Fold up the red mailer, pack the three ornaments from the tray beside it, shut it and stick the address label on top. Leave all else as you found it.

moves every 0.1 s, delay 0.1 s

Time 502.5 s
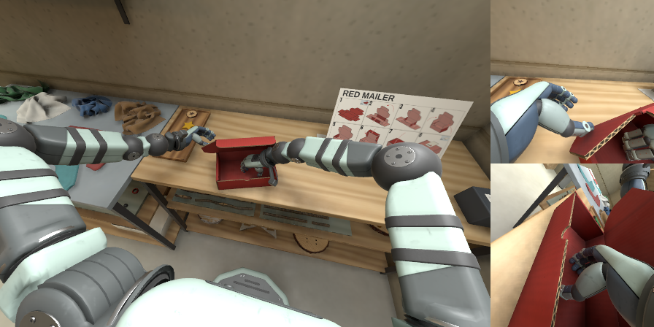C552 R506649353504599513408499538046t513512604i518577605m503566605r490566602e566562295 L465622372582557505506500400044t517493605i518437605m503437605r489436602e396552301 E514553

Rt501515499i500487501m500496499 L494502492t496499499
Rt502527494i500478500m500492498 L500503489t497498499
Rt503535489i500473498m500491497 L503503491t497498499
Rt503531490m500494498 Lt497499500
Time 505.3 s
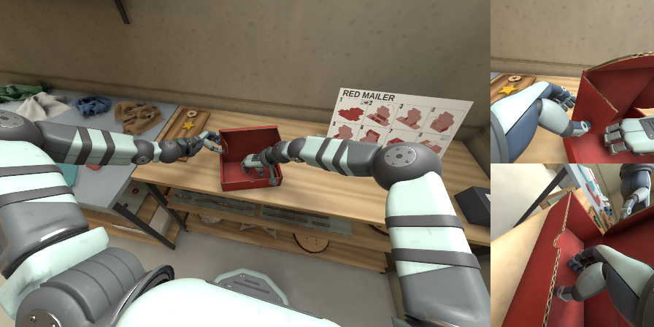C552 R506649353504599513407499538042t512510605i518563605m503566605r490566602e566562295 L477622366582557507509500400040t514489604i518437605m503437605r489436602e399550304 E514553

Rt504507500i500510501 Lt502498501
Rt504507500
Rt504507500 Lt501497501
Rt504508499i499511500 L503500501t499500500i500503500m500504500r500503500
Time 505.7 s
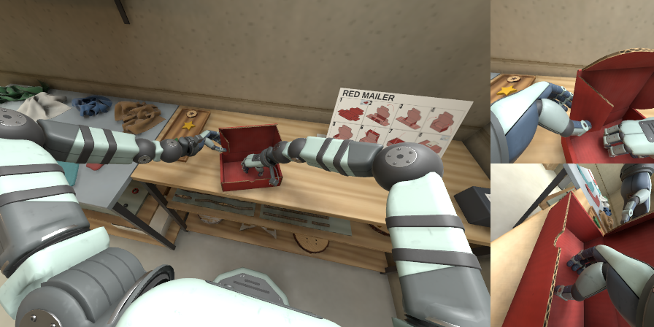C552 R506649353503599513407498538041t512511605i518563605m503566605r490566602e566562295 L477622366582557508509500400039t515488605i518437605m503437605r489436602e400550304 E514553

L507500502t498500499i500505500m500505500r500505500
Ri499511500 L510500503i500505500m500505500r500505500
Rt504508500i499511501 L511500504i500505500m500505500r500505500
L510500505t501500500i500505500m500505500r500505500
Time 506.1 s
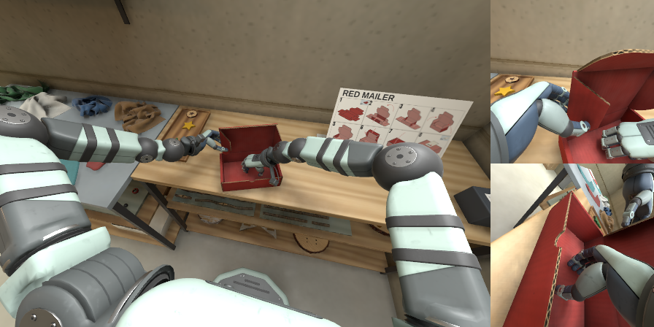C552 R506649353504599513407499538040t512512604i518564605m503566605r490566602e566562295 L479621367582557508509500400034t512488604i518441605m504441605r489440602e401550305 E514553

Ri500511501 L508500506i500505500m500505500r500505500
L506501506i500505500m500505500r500505500
Ri500512500 L504501505i500505500m500505500r500505500
L502501505i500505500m500505500r500505500
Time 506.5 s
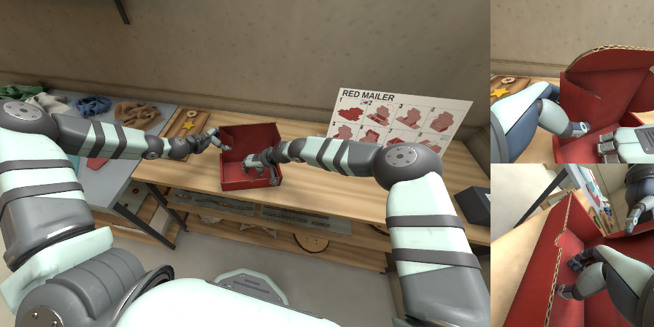C552 R506649353504599513407499538040t512513605i518565605m503566605r490566602e566562295 L482621369582557508509500400030t512489604i518446605m504447605r489446602e404549308 E514553

L500500505i500505500m500505500r500505500
Rt504507499 L500500505i500505500m500506500r500505500
L500501504i500506500m500506500r500505500
L500501503i500506500m500505500r500505500
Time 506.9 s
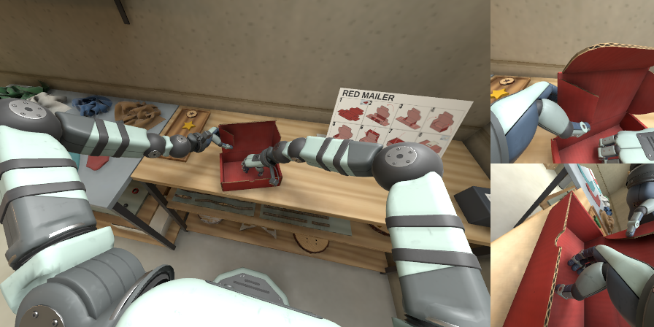C552 R507649353504599512407499538040t513513605i517566605m503566605r490566602e566562295 L483621370582557508509500400024t512489604i518452606m504453606r489452602e405549309 E514553

Lt501489499i500504498m500502498r500507500
Lt502475495i499510495m500504497r500505500
Lt504463489i498515491m500507495
Ri500510501 Lt504465486i498517489m501509494r500502499
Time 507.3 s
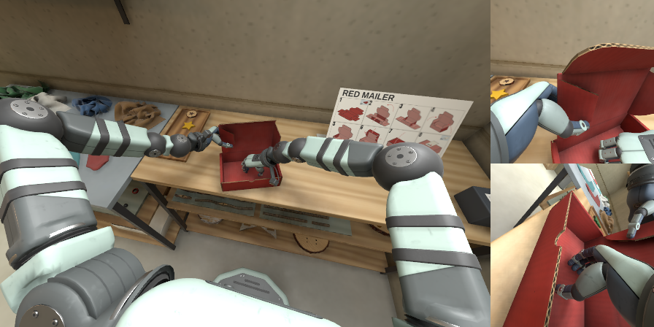C552 R506649353504599513407499538040t513513604i518566605m503566605r490566602e566562295 L483621371582557508510500400013t512483604i518457605m503457604r489458602e406549309 E514553

Ri500509501 Lt503474489i498518490m501510495r501506497
Ri501507501 L499500500t502479492i497518492m501510496
Rt502504500
Rt502503500i501507500 Lt502474489i498519490m500510495
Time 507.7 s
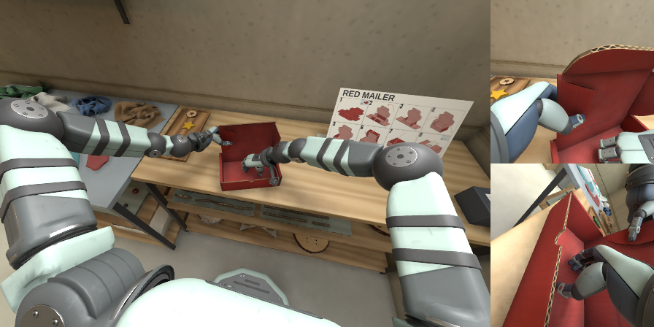C552 R506649353503599513407498538039t514516604i517568606m503566605r490566602e566562294 L483621371582557508510500400003t513475603i518460604m504460604r489460602e406549308 E514553

Ri501506500 L498501500t503470486i498520488m502510494r502505498
Rt501502501 L498501500500500500500t504466483i498522487m502511494
Ri501505500 Lm501511493r502506497
Rt501501501 Lt505464482i497524485m501514493r501505497
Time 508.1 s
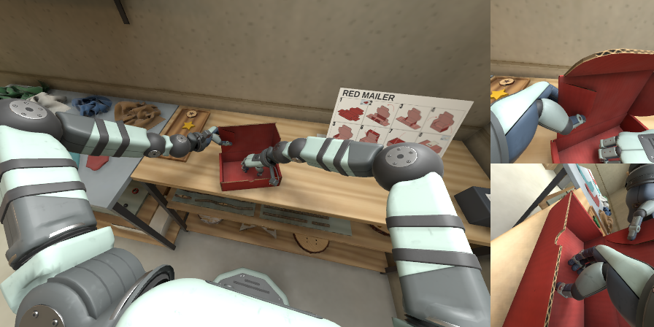C552 R506649353503599513408498538039t514516604i517568606m503566605r490566602e566562294 L483621371582557508509500400002t512476603i517461604m504461604r490461602e405550308 E514553

Ri501504500 Lm501514492
Rt500500501 Lt503470488i498518490m501511495r501504498
Rt500499500i501503500 L499501498t501489497i499506497m500503498r500501500
L499501497t500500499i500499500m500499499r500499500
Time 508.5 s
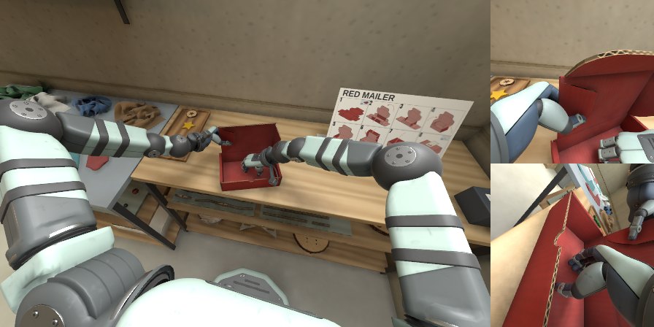C552 R506648353505599512408499538039t514515605i517568605m503566605r490566602e565562294 L483621371582557508509501400002t513476604i517462604m504462605r490461602e405550308 E514553

Ri502503501 L499501497t500500499m500499499r500499500
Rt499499500i502503501 L498501497t500500499i500499500m500499499r500499500
Rt499499500i502502501 L497501496i500499501m500499500r500499500
Rt499499500 L496500496t500501500i500497500m500497499r500497500
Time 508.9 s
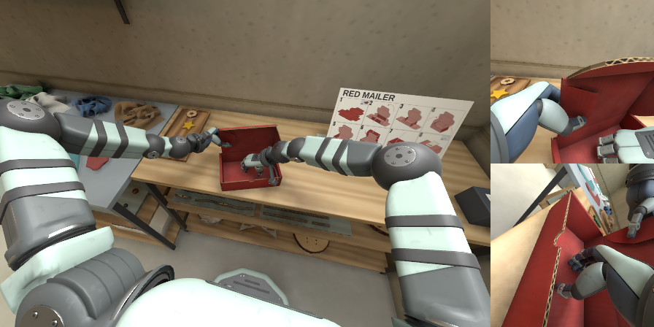C552 R506648353504599513408499538039t514514604i517567605m503566605r490566602e565562294 L482621369582557508510500400007t512479603i517460605m503459605r490459602e405549308 E514553

L493500496t500504500i500489501m500490500r500491499
Rt498499501 L491500496t500507501i500482499m500481501r500487499
L487499495t500510501i500479499m501483499r500481498
L485499495t501511500i500486499m500487499r501487499
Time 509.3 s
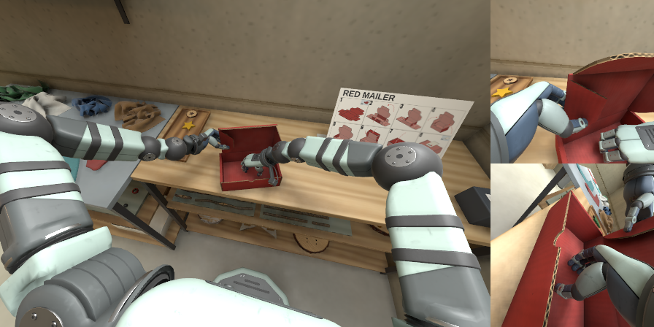C552 R506648353504599513408498539040t514514604i517566605m503566605r490566602e566562294 L480621368582557508510500400022t512484604i517450605m503449605r490450602e402550306 E514553

Rt498498500 L481500496t501508500i500494500m500495499r500491500
Rt497498500 L477500496t500501500i500500501m500498501r500498501
L473500496t500497501m500500501
Ri502503501 L474500496t500495500
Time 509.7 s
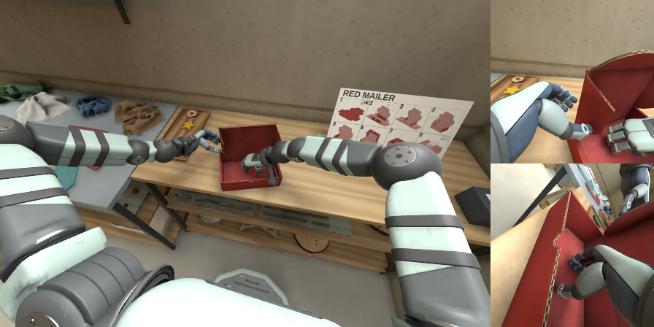C552 R506648353504599513408499539040t514513605i517566605m503566605r490566602e566562294 L472621366582557508510500400044t513493604i517437605m503437605r490436602e396551300 E514553

L484500498t500495500
L495500500t500496500
Rt497498500i502503500 Lt500497500
Rt496498500 Lt500497500
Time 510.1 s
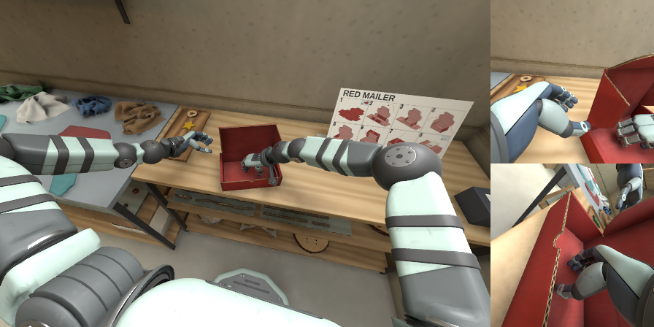C552 R506648353504599513408498539040t514513605i517565606m503566605r490566602e566562295 L465621365582557508510500400038t513488604i517437605m503437605r490437602e391552295 E514553

Lt500497500
hold
hold
L502500500
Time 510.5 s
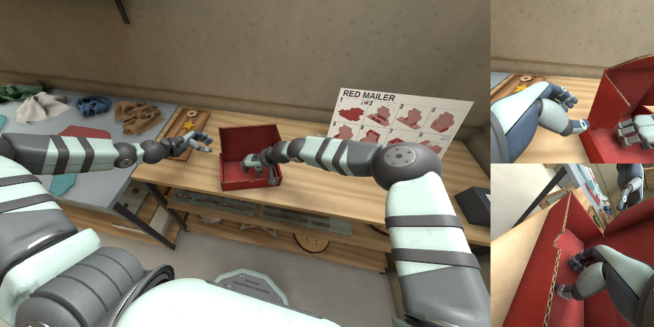C552 R506649353504599513408499539040t513513604i518566605m503566605r490566602e566562295 L465621365582557508510500400035t513485604i517437605m503437605r490437602e391552295 E514553

Ri502502501
hold
hold
R504512500499501499500 L498498498502504506500
R505511503499504499500 L495496495504508513500
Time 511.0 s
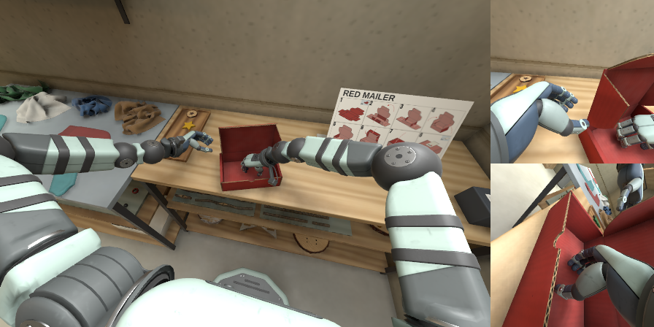C552 R506649353504599513408499539040t513513604i518566605m503566605r490566602e566562294 L465621365582557508510500400035t513484604i517437605m503437605r490437602e391552295 E514553

R506511507499506499500 L495494494505509516500
R507511511499507498500t496499500 L495495493505509516500e504482494
R507511513500508498500t497500500i500503501 L495496494505510516500e504482494
R507511513500509498500 L495496494505510516500
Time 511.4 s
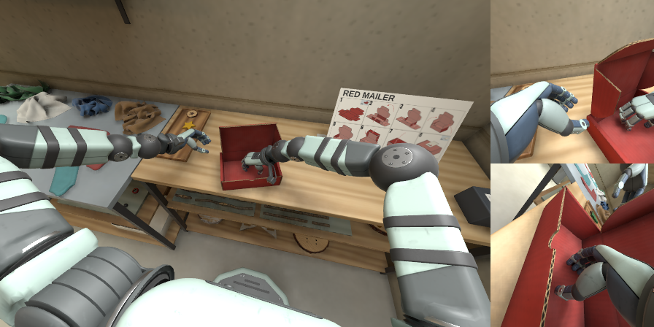C552 R506648356504599511411498545041t511511605i521565605m503566605r490566602e565563295 L462619362569572503497508400034t513484604i517437605m503437605r490437602e393545294 E514553

R507510512499509498500t501501500i498504501 L495496494505510516500
R507510511499509498500t501502500i498505501 L495496494505509516500
R506511508t502502500i497505501 L495496494505509516500
R505511503500503497500 L496495493505510516500
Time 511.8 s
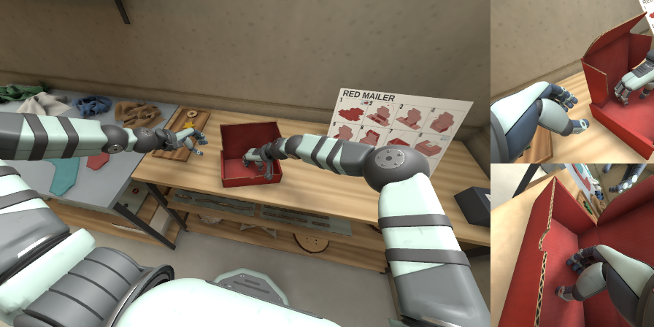C552 R507649361504599511416498554041t510511605i521564605m503566605r490566602e563565296 L459618359551586501480513403034t513484604i517437605m503437605r490437602e396537292 E514553

Rt502503499i497505500 L496496492504510516500
Ri497504500 L496496493505509516500
Ri497504500 L495496493505509516500
Rt502502500i497504500 L495496493505510516500
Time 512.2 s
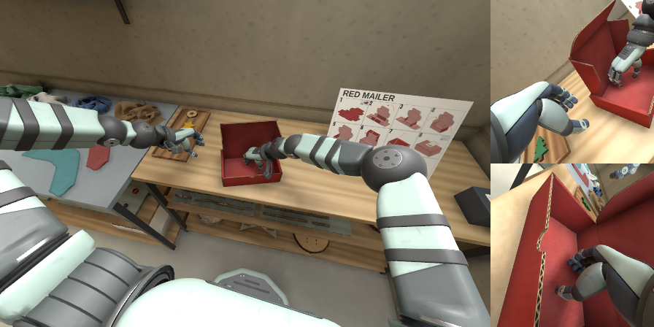C552 R507649362505599512417498556041t511513604i518566605m503566605r490566602e563565296 L456617356530595502464513408034t513484604i517437605m503437605r490437602e402528290 E514553

L495496493504510516500
Rt503502501 L496497494504509515500
L498498496503505510500
R504510499
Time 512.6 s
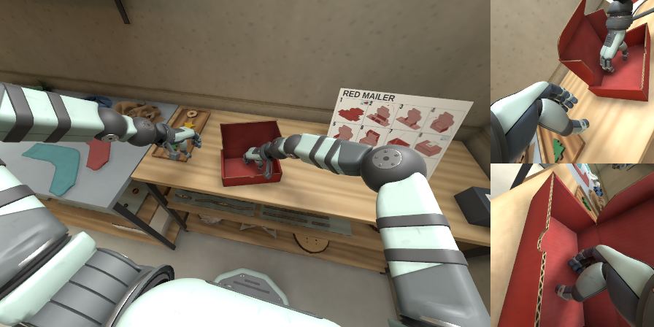C552 R508649362506599512417498556040t512513604i516567605m503566605r490566602e563565296 L453615354508599506449510415034t513484604i517437605m503437605r490437602e408521287 E514553

Rt502501501i499501501
hold
R504508498
R505497497t502501500i500501500
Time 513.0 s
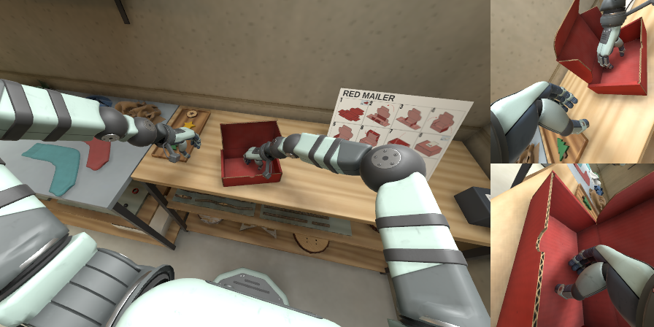C552 R508649362506599511417499556040t512513605i516567605m503566605r490566602e562565296 L453615353505600508447509415034t513484604i517437605m503437605r490437602e409520287 E514553

R506483494498501500500t502500500
R508465487498503501500t500499500i502498500
R511454478497507502500i502498500
R516455476497512503500t499499500
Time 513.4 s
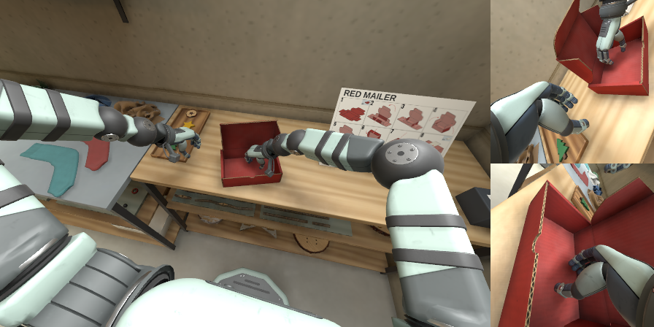C552 R510642358506599509418500558040t514514605i516568606m503566605r490566602e566558292 L453615352505600507447509415034t513484604i517437605m503437605r490437602e409520285 E514553

R522464478498516503500e528475483
R532480478500517503500e535485481
R542493475502516503500i500499500e541492477
R548501473503516503500e544497474
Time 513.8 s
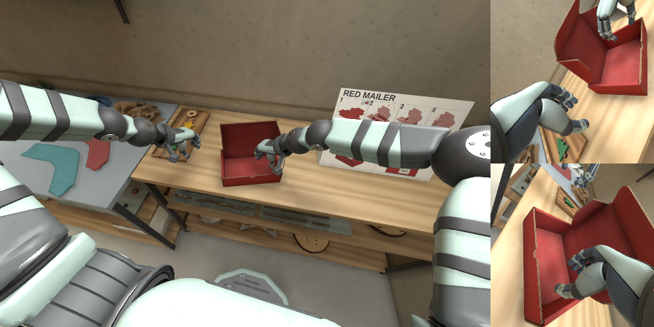C552 R519627349503600506432498573040t513513605i518566606m503566605r490566602e579546285 L453615353505600507447509415034t513484604i517437605m503437605r490437602e409520286 E514553

R549503472504515503500e543501471
R549504471504514502500e541503469
R548505472504514502500e539506466
R548505473504514503500e538509462
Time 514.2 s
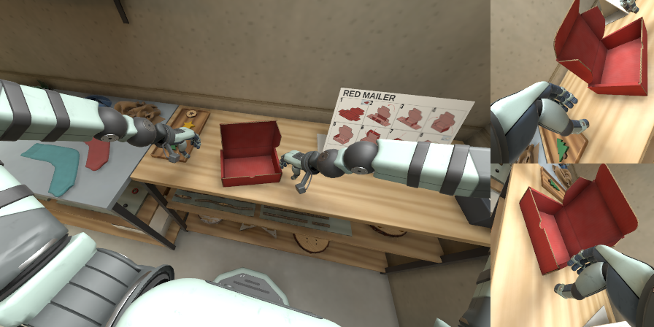C552 R538628337501599511450491586040t513513605i518566606m503566605r490566602e597546272 L452615352505600507447509415034t513484604i517437605m503437605r490437602e408520286 E514553

R549505473504514503500e537514458
R549504472504514502500
R548504472504514502500
R548504473504514503500
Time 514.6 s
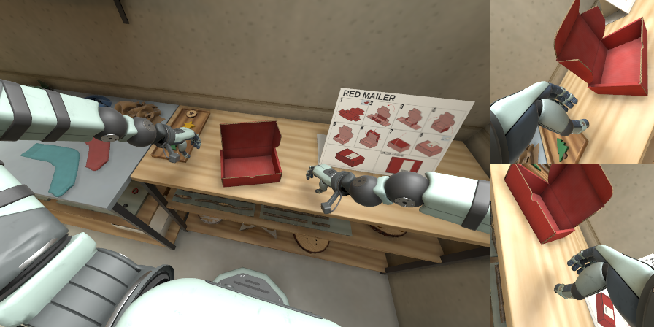C552 R559630326500599517469484594040t513513605i518566606m503566605r490566602e612551254 L452615353505600507447509415034t513484604i517437605m503437605r490437602e408520286 E514553

R548504473504514503500
R548504473504515503500
R547504474504514502500
R541504477503512502500
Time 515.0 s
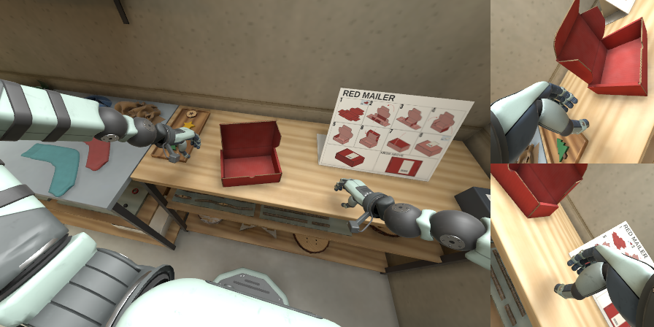C552 R579632315500597523491477597040t513513605i518566606m503566605r490566602e622562228 L452615353505600507447509415034t513484604i517437605m503437605r490437602e408520286 E514553

R533504481502510502500
R519502489501506501500
hold
R500499499
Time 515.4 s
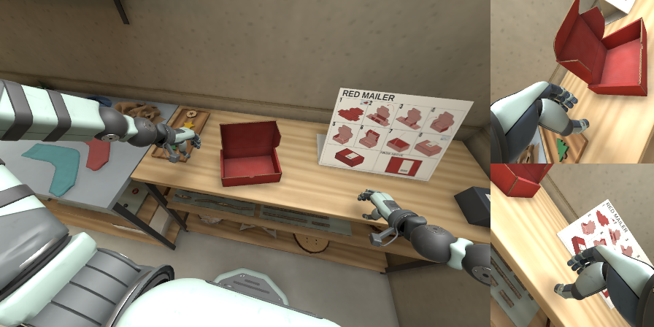C552 R593634307501597526505474596040t513513605i518566606m503566605r490566602e621576209 L452615353505600508447509415034t513484604i517437605m503437605r490437602e408520287 E514553

hold
hold
hold
hold
